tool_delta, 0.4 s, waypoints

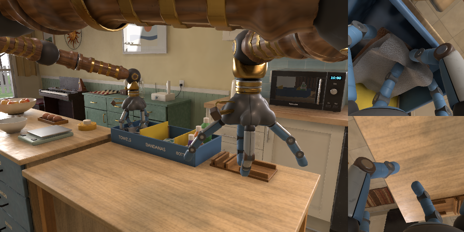R 173 260 587, 0 100 0, 13 0 99, 40, tips 0 -30 179, 138 0 162, 0 29 179, -139 0 161. L -213 376 1328, 1 100 0, -79 0 61, 22, tips 0 22 176, 80 0 179, 0 -20 179, -80 0 179. Base. Camera 437, 0 23 97, 100 0 0

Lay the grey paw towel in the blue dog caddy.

R500500500500500500501t500500500i501500500m500500500r500500500 L500502498500500500502t500503503i500500500m500500500r500500500 B500500500
